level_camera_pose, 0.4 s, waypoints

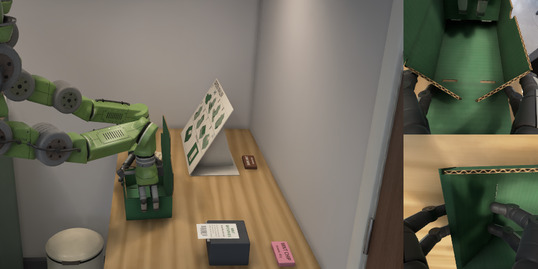R -135 824 1435, 6 100 1, -19 0 98, 54, tips 18 -34 135, 18 36 136, -18 34 134, -18 -34 135. L -176 830 1627, 14 71 -69, -98 0 -20, 126, tips 18 78 144, 18 -84 141, -18 -68 147, -18 68 147. Base. Camera 861, 2 37 93, 100 -4 0
R466706609506600501481500598054t500500500i500500500m500500500r500500500 L456707657514571431402500480126t500500500i500500500m500500500r500500500 B500500500

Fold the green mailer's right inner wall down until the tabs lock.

R466708608507600501481500598042t500506499i500489496m500488495r500510494 L456708657t500497502i500504502
